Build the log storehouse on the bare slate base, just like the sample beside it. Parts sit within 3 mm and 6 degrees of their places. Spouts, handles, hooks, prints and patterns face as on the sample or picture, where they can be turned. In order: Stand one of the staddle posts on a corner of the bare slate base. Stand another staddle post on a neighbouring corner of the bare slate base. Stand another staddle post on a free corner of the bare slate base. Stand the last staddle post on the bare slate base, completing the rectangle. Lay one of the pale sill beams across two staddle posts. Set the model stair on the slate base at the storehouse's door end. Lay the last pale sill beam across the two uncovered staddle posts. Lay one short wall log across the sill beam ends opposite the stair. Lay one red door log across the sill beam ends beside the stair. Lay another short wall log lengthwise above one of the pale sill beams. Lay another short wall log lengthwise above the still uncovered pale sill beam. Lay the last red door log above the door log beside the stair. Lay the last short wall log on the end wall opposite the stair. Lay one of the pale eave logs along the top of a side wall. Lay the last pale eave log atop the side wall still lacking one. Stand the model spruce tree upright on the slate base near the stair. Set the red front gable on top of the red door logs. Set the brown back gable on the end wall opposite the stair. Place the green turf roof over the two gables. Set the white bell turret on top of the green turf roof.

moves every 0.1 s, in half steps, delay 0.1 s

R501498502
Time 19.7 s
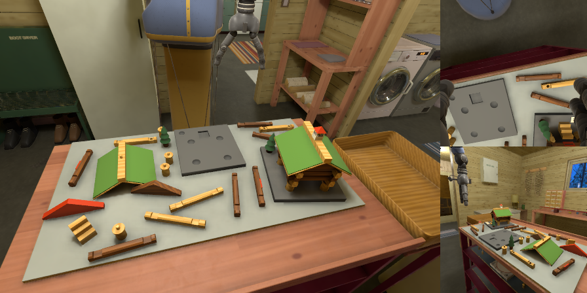C541 R527581476500600500600500498152t500408677i515590678m485590678e424461468

B502503500
B507510500
B513521500
R507502498 B519531500
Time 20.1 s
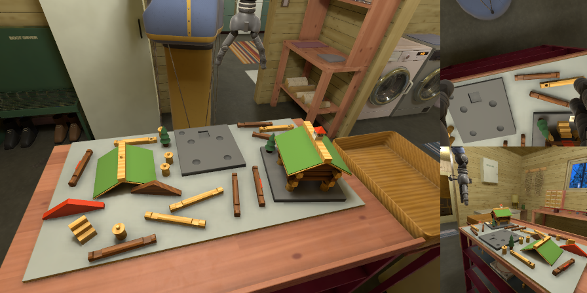C541 R529581475501600500600499498152t500408677i515590678m485590678e425461467

B524539500
B529546500
B532551500
B534554500
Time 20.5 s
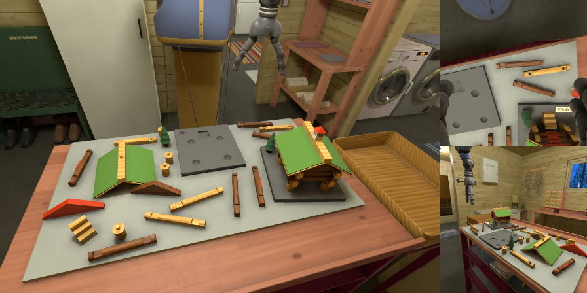C541 R548582462500600500600500498152t500408677i515590678m485590678e442462457

B535556500
B534554500
B533552501
B529547501
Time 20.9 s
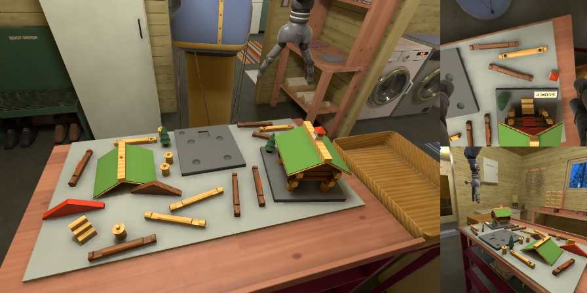C541 R570582447500600500600500498152t500408677i515590678m485590678e464461442

B525540500
B519530500
B513520500
hold
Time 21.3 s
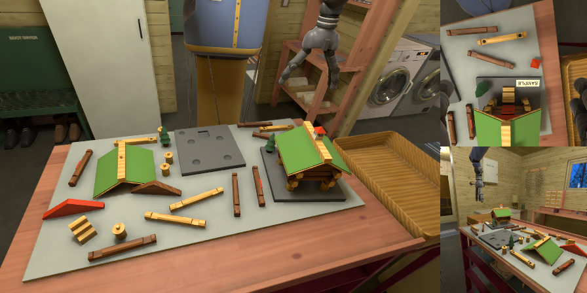C541 R586582437500600500600500498152t500408677i515590678m485590678e481461431

hold
hold
hold
hold
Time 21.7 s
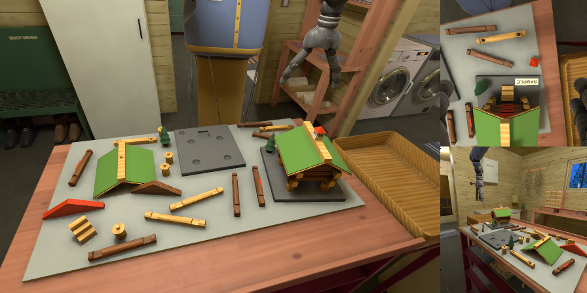C541 R586581437500600500600500498152t500408677i515590678m485590678e482461429

hold
hold
hold
hold
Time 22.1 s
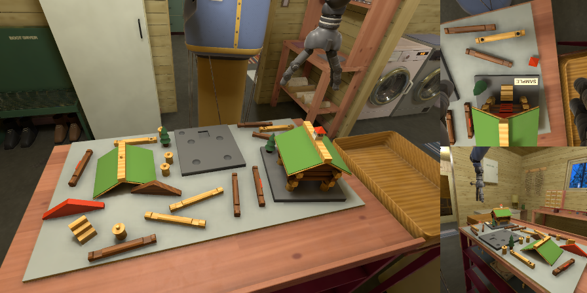C541 R587582437500600500600500498152t500408677i515590678m485590678e483461429

R493488502t500506500i500494500m500494500
R483482502t500512500i500488500m500488500
R460486502t500511500i500489500m500489500
R435494504500498500500t500509499i500490499m500490499
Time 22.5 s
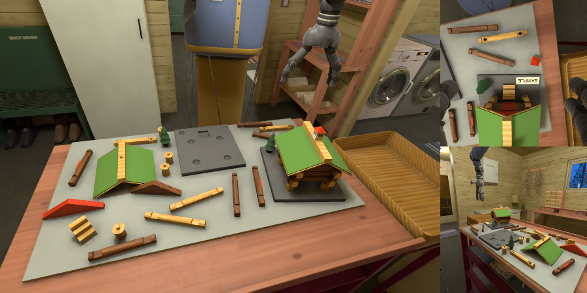C541 R584579437500600500600500498141t500417677i515581679m485581679e481460429

R413500502500494500500t500507499i500489499m500489499e418494491
R400506503500488500500t500506500i500489500m500489500e409494493
R394508503502484501500t500506500i500488500m500488500e402498495
R394510503502484501500t500507500i500488500m500488500e400500496
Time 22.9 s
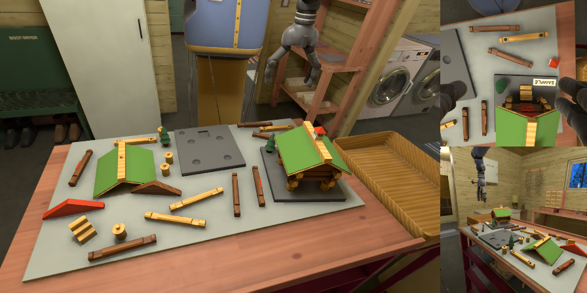C541 R565580437501600500600499504119t500426677i515567678m485567678e465459427

R394512501499482502500t500508500i500488500m500488500
R398514502499482502500t500508500i500488500m500488500
R398516504501482502500t500509500i500488500m500488500
R400516503501482502500t500509500i500488500m500488500e404508510
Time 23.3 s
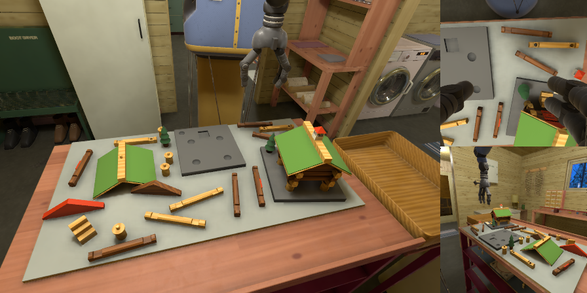C541 R545583436501600500599499516097t500435677i515554678m485554678e443459427

R398518502499482502500t500510500i500488500m500488500e403504516
R400520503499482502500t500510500i500488500m500488500e402506518
R396522502499482502500t500510500i500488500m500488500e399512521
R400522503499482502500t500512500i500495500m500495500e401514524
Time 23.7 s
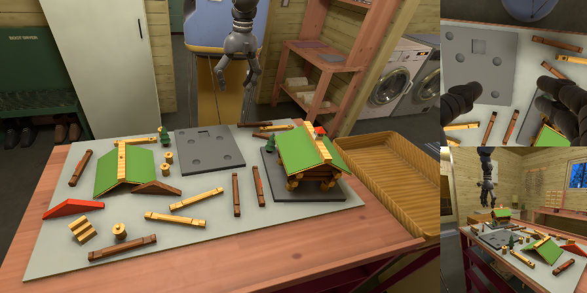C541 R520588436501600500595499530067t500448677i515538678m485538678e422460430

R400522503500482500500t500512500i500496500m500496500e399518529
R402524503501482502500t500512500i500498500m500498500e401520530
R401528501501482502500t500502500i500497500m500497500e400522534
R402530501499482502500t500509498i500491498m500491498e405526537
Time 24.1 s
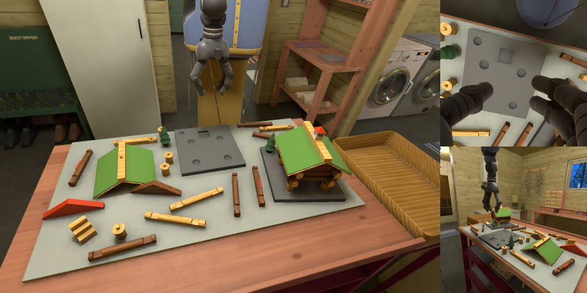C541 R500593436501600500591499542049t500461677i515533678m485533678e401463436

R402532501499482502500t500502500i500499500m500499500e404528541
R404534504499482502500t500510498i500495499m500495499e406532544
R406538502499482502500t500501501i500504501m500504501e410534545
R408542503499482502500e411538547
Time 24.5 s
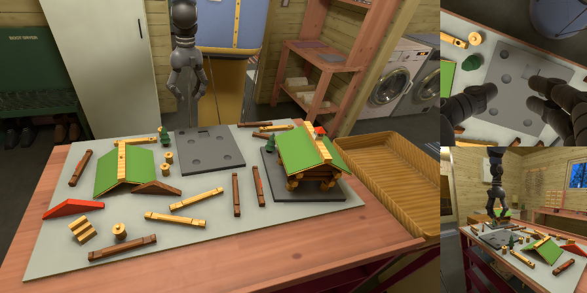C541 R476601435501600500584499555036t500469676i515528677m485528677e381469444

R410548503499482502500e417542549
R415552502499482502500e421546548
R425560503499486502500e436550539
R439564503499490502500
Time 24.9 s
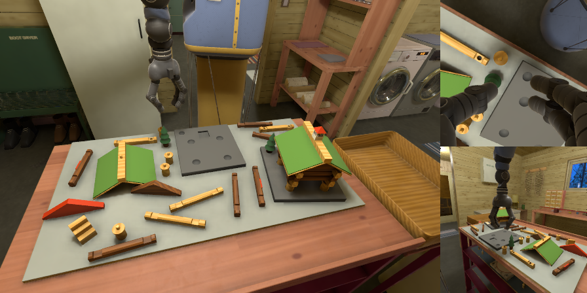C541 R456612435500600500575499566041t500467677i515531678m485531678e364477454

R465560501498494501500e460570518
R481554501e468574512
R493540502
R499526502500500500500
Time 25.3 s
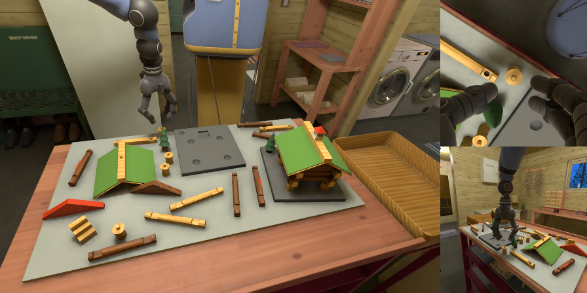C541 R448625435500600500573500568042t500467677i515531678m485531678e355490458

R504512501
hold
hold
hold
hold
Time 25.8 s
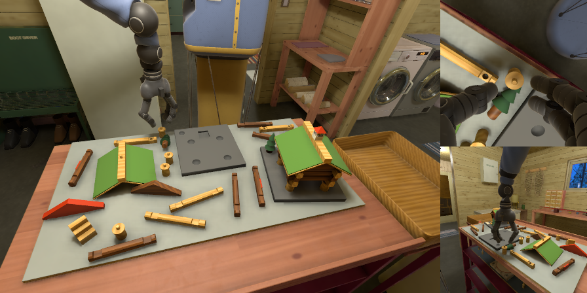C541 R449628435500600500573500569042t500467677i515531678m485531678e355494457

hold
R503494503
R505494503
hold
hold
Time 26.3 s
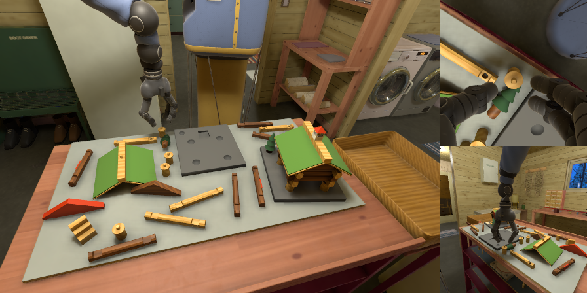C541 R449628435500600500573500568042t500467677i515531678m485531678e355493457

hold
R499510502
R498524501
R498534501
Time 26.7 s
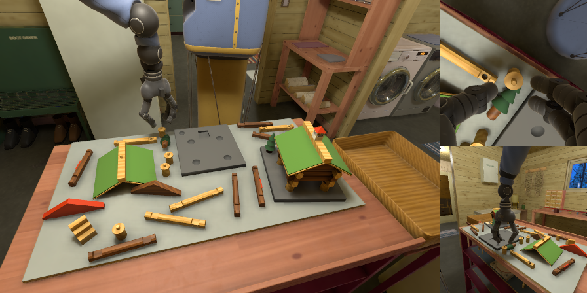C541 R449630435500600500573500568042t500467677i515531678m485531678e355494457

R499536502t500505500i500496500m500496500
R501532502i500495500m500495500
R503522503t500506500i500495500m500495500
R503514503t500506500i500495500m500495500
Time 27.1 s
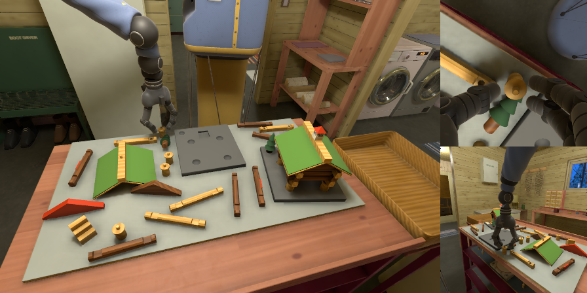C541 R448636435500600500573500569035t500471677i515529678m485529678e356499456

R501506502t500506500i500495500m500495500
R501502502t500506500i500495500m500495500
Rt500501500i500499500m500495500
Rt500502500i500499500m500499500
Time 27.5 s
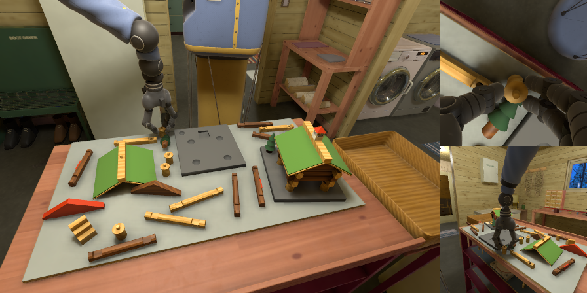C541 R448639435500600500573500568024t500477677i515524678m485523678e356501456

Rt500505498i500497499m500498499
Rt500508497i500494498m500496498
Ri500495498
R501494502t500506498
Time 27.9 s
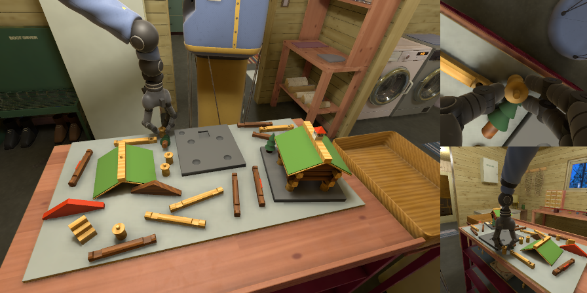C541 R448639435500600500573500568023t500478677i515524678m485522678e356501456

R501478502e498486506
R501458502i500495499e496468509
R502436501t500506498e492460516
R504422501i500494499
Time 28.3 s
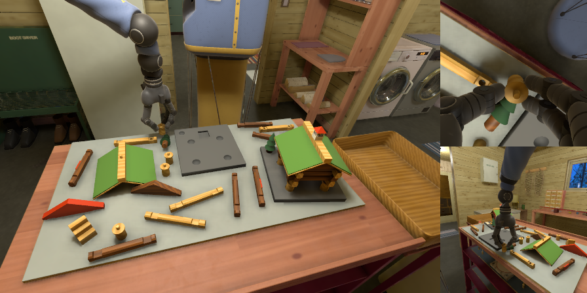C541 R448633435500600500573500568022t500478677i515524678m485522678e356498456

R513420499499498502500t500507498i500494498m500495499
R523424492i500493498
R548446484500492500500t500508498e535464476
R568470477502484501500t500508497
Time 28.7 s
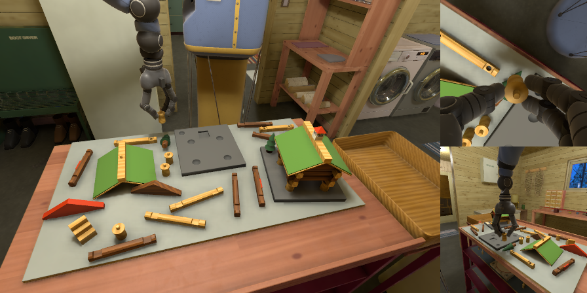C541 R450619434500600499572501569022t500478677i515523678m485522678e356488458

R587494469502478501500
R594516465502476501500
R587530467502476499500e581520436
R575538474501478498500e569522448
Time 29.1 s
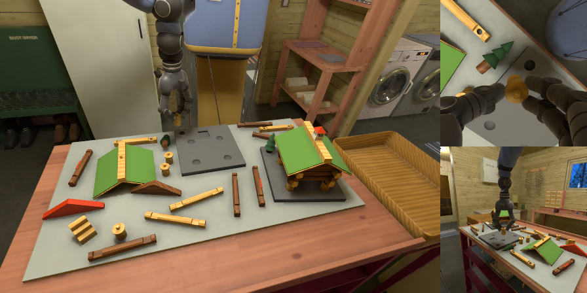C541 R469618427500600501560499580022t500479676i515523678m485522678e371486445

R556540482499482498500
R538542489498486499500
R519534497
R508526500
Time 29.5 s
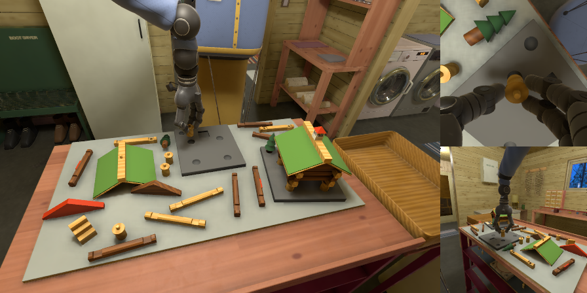C541 R480627423499600501550499587022t500479676i515523678m485522678e385491436

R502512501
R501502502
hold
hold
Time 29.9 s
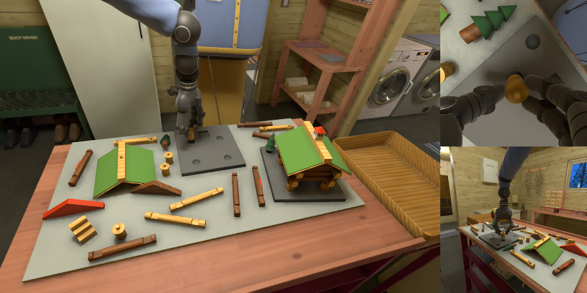C541 R480630423500600501550499587022t500479676i515523678m485522678e386493434

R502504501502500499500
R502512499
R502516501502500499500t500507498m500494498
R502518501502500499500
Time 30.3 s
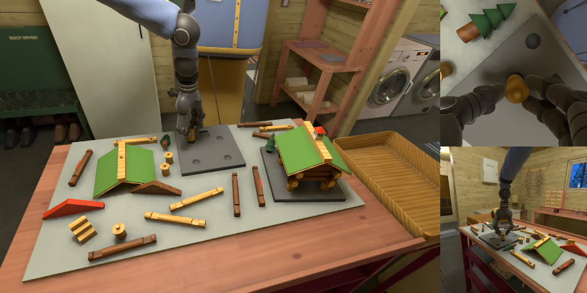C541 R480631423500600502550498587022t500479676i515523678m485522678e385495434

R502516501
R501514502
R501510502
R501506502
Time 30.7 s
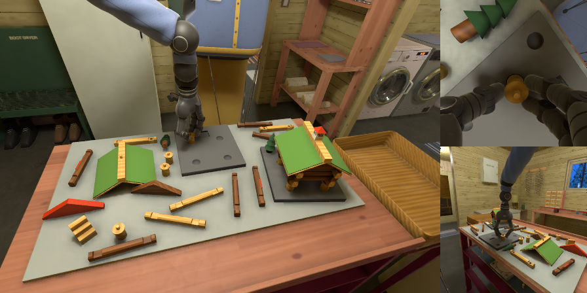C541 R480635423501600503550496587022t500478677i515523678m485522678e385498434

R501502502
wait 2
Rt500504499i500496499m500497499
Rt500501500i500499500m500499500
Rt500498500i500502500m500502500
Rt500497500i500503500m500503500
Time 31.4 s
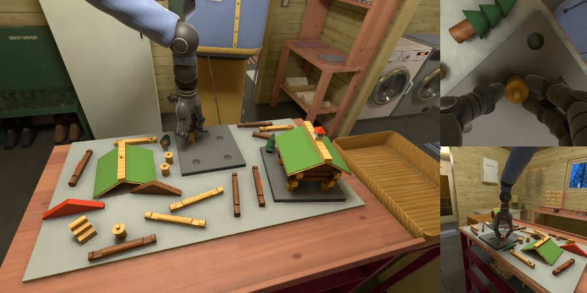C541 R480636423501600503550496587022t500478677i515523678m485522678e385499434

Rt500496500i500504500m500504500
Rt500494500i500505500m500505500
Ri500502500m500503500
Rm500502500
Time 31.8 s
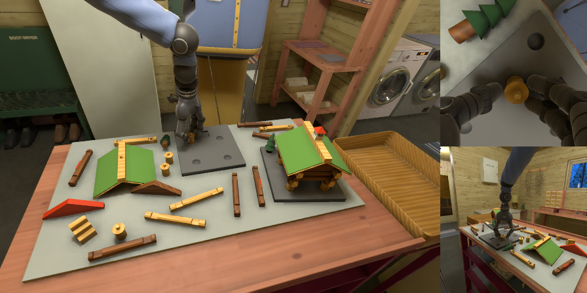C541 R480637423501600503550496587032t500473677i515528678m485527678e385499434

hold
hold
R504490501e498490501
R502474501
R502458501
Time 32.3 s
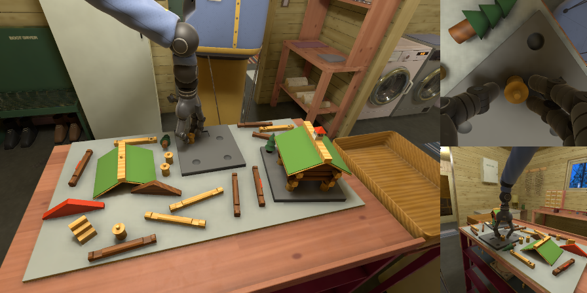C541 R480637423501600503550496587036t500470677i515529678m485528678e385498434

R500448500
R491448487t500497500i500503500m500503500
R478458467
R465470445498502501500e477478519
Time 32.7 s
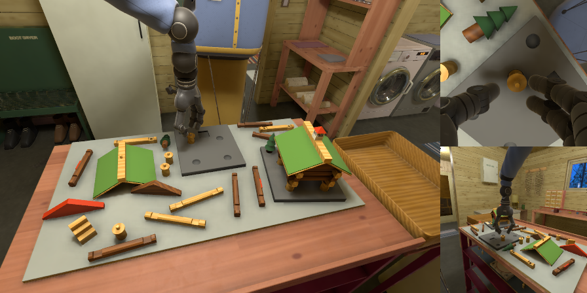C541 R480628422501600503550497587036t500470677i515529678m485529678e383492436

R454482430e477484519
R451494425498502501500e475496516
R454502430498502501500e480504511
R462510440495502503500e488508505
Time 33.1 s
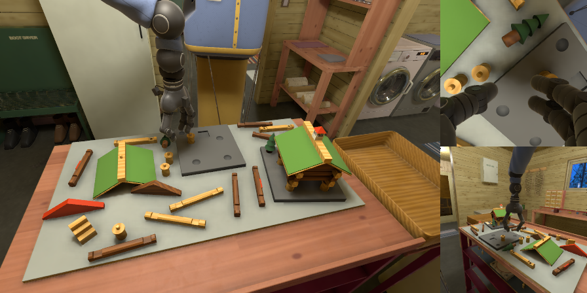C541 R470623407501600502551497586042t500467677i515532678m485531678e378488440

R470518455e491516502
R480522472498502501500e496518499
R492522490
R502516501
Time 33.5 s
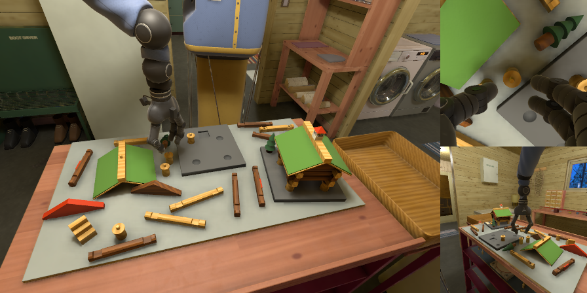C541 R463627397500600501552499586042t500467677i515532678m485531678e377490440

R503506503
hold
hold
hold
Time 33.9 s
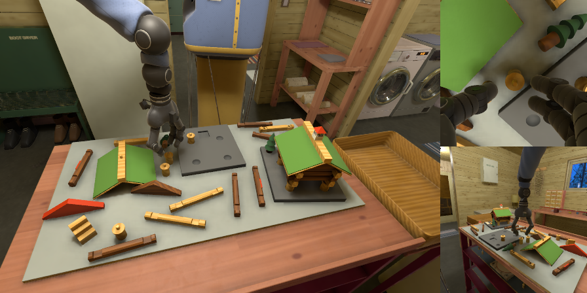C541 R462629397500600500552500585042t500467677i515532678m485531678e377492440

R501508502
R501520502
R501530502498500499500
R501530502t500505500i500495500m500496500
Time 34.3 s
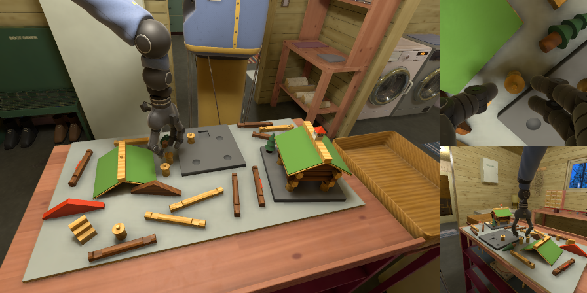C541 R462632397500600500552500585042t500467677i515532678m485531678e377493439

R501526502t500506500i500494500m500495500
R501520502t500506500i500494500m500495500
R501512502t500506500i500494500m500495500
R501506502t500506500i500494500m500495500
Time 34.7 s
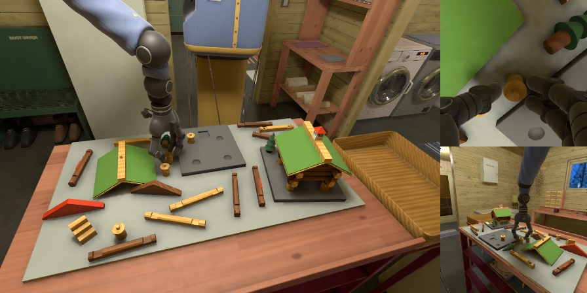C541 R462638397500600500552500585030t500473677i515526678m485526678e378498439

Rt500506500i500494500m500495500
Rt500501500i500499500m500495500
Rt500503499i500497499m500498500
Rt500507497i500495498m500497498
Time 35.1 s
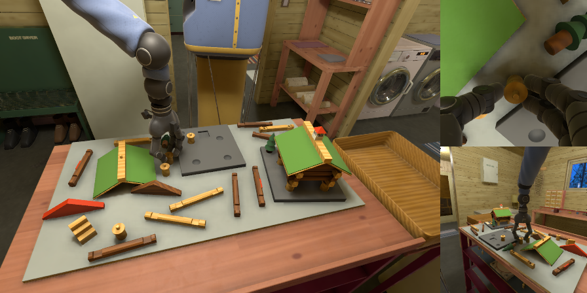C541 R462639397500600500552500585024t500476678i515522679m485523679e378498439

Rt500509497i500494498m500496498
Rt500507497i500495498
R503496503
R503486503t500506498
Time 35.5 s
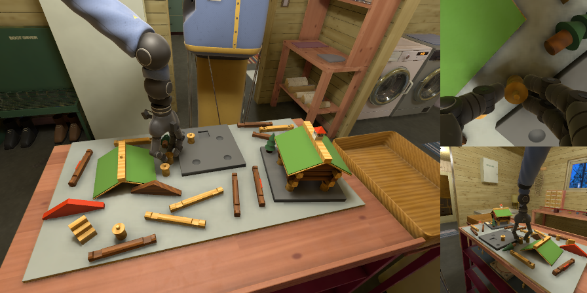C541 R462639397500600500552500585022t500478677i515522678m485523678e378498439

R506472502e504480501
R517460498i500494498e511476497
R534454496500498500500t500507498
R557458496502498501500
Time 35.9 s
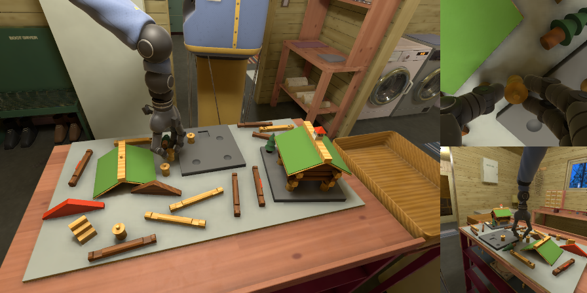C541 R464634396501600499552500585022t500478677i515522678m485523678e378495439

R574464493502498501500
R581474492502498501500m500495498
R574486495502498499500e555498471
R563498496
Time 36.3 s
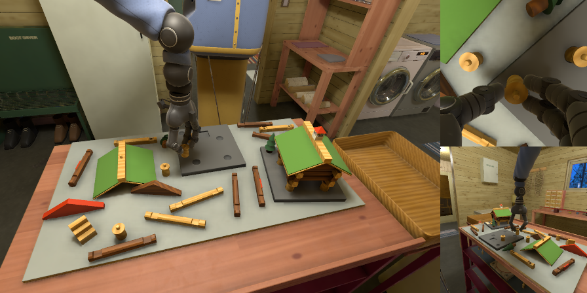C541 R477627395500600501551499586022t500478677i515522678m485523678e388492433

R548506498501498498500t500508497
R527514499i500494498
R510516501
R501510502i500493498m500494499
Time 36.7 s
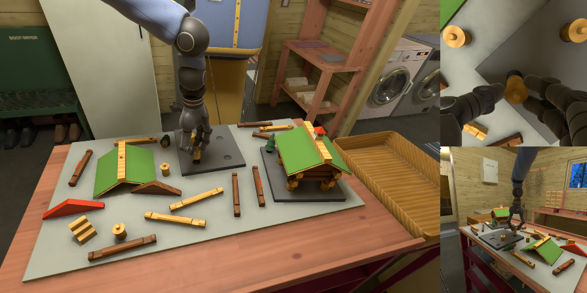C541 R488629394501600502550498587022t500478676i515522678m485523678e397493429

hold
hold
hold
R501504502
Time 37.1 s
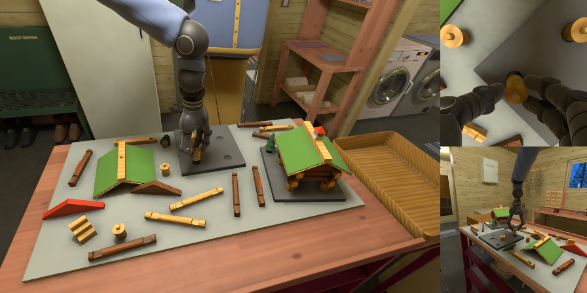C541 R488630394502600502550498587022t500478676i515522678m485523678e397494429

R499512502
R499516502502500499500
R500516500
R502516501
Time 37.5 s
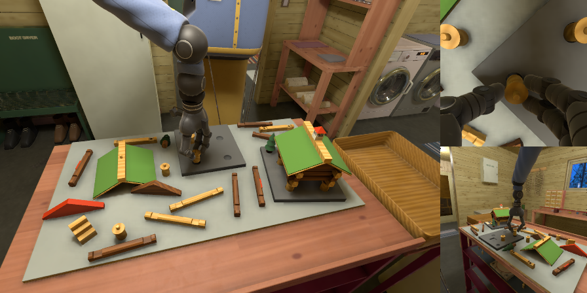C541 R487632394502600502550497587022t500478676i515522678m485523678e397496429

R503514503
R503508503
R501506502
hold
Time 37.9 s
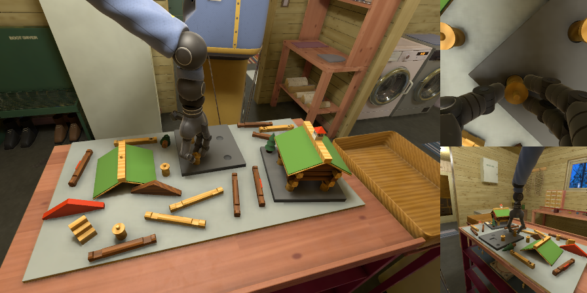C541 R487636394502600503550496587022t500478676i515522678m485523678e397499428

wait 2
Rt500506498i500495498m500495498
Rt500502500i500498500m500498500
Rt500499500i500501500m500501500
Rt500498500i500502500m500502500
Rt500497500i500503500m500504500
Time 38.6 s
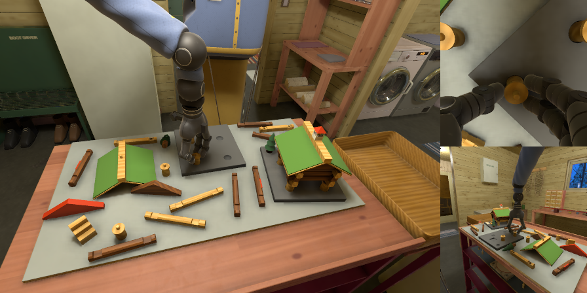C541 R487636394502600503550497587024t500477677i515523678m485523678e397499428

Rt500496500i500504500m500504500
Rt500495500i500505500m500504500
Ri500503500m500502500
hold
hold
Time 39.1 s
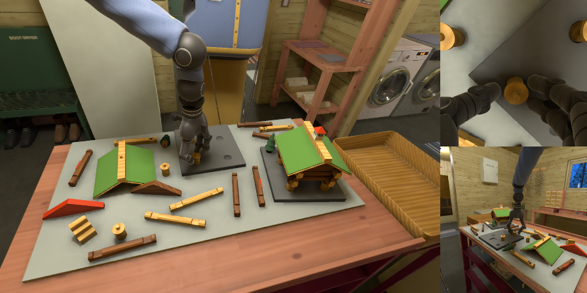C541 R487636394502600503550497587035t500471677i515528678m485528678e397499428

R503494503
R501482502
R501468502e501480502
R500456500
R496450499t500496500i500503500m500503500
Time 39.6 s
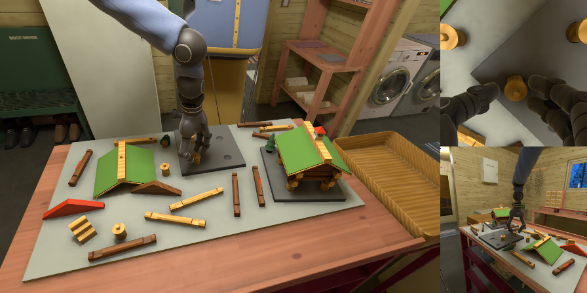C541 R487633394502600502550497587035t500470677i515528678m485528678e396496429

R480452491
R459462483499500502500
R441476474499502502500t500499500
R428486467497502503500e461488523
